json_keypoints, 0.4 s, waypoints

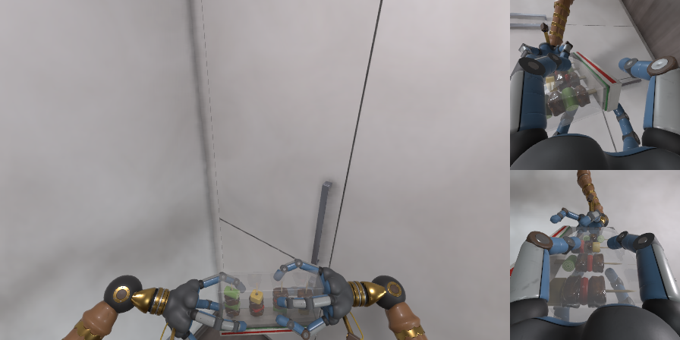R 520 -92 226, 0 100 1, 71 0 71, 76, tips 0 -49 178, 46 -2 178, -2 46 177, -48 0 177. L 520 35 154, 0 -92 -40, -71 28 -65, 120, tips 0 70 179, 70 0 179, 0 -70 179, -69 0 179. Base. Head -3 26. Camera 128 -5 785, 90 -5 -44, -5 -100 0
{"right": {"points": [519.9, -212.3, 225.5, 485.9, -92.1, 192.5, 553.7, -92.5, 260.2], "thumb": [0.0, -49.0, 178.0], "index": [46.0, -2.1, 177.7], "middle": [-2.1, 46.4, 177.4], "ring": [-47.8, -0.4, 177.5]}, "left": {"points": [520.2, 145.3, 201.7, 470.3, 55.1, 108.6, 569.3, 15.4, 199.3], "thumb": [0.0, 70.0, 178.7], "index": [70.0, 0.1, 178.9], "middle": [-0.4, -69.7, 178.7], "ring": [-69.1, 0.1, 179.2]}, "base": [0.0, 0.0, 0.000], "head": [-0.051, 0.452]}

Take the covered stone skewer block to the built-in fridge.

{"right": {"points": [519.6, -211.9, 226.3, 490.9, -91.4, 200.2, 548.0, -92.4, 257.1], "thumb": [-2.0, -19.0, 165.1], "index": [10.0, 20.8, 158.7], "middle": [21.0, 9.4, 158.3], "ring": [-8.7, -20.4, 156.5]}, "left": {"points": [530.8, 225.1, 243.4, 483.7, 132.6, 151.3, 582.7, 96.4, 242.7], "thumb": [0.0, 69.0, 178.9], "index": [69.1, 0.0, 178.6], "middle": [-0.5, -69.3, 179.1], "ring": [-69.6, 0.1, 179.3]}, "base": [-0.2, 0.1, 0.000]}
